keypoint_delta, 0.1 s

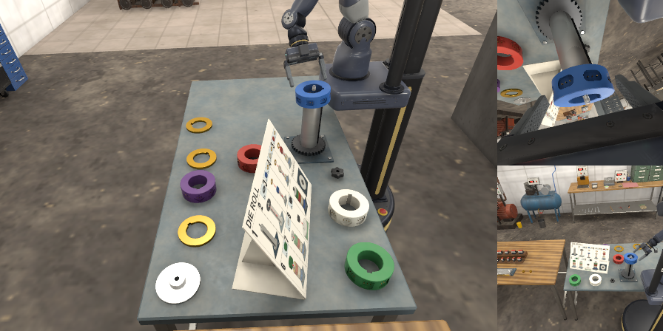R 192 543 1089, 20 70 -69, 98 -9 18, 110. Base. Camera 815, -2 65 76, 100 4 0

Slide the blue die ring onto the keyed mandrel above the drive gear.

R505527497494497501495494491 B500500500
